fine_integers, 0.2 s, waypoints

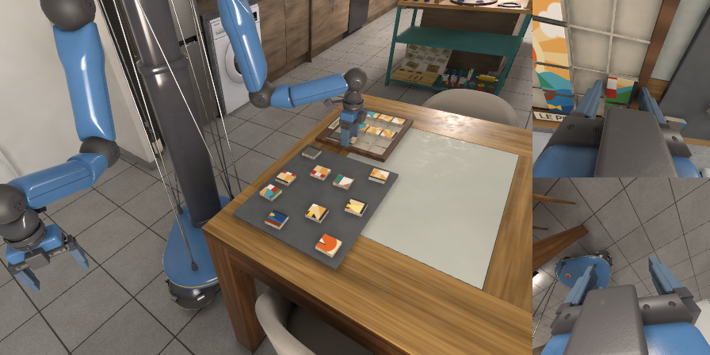R 445 -457 855, 0 0 -100, 0 -100 0, 94. L 324 504 789, 0 0 -100, 40 -91 0, 66. Base. Camera 1068 -208 1452, -69 33 -64, 49 87 -8
44539,-45722,85465,31416,0,-7,9400,32411,50421,78922,30723,6485,39,6589,0,0,0

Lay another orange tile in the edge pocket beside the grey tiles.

44538,-45715,85467,31416,0,-4,9400,32425,50199,79595,30714,6480,35,6589,2,-1,-3
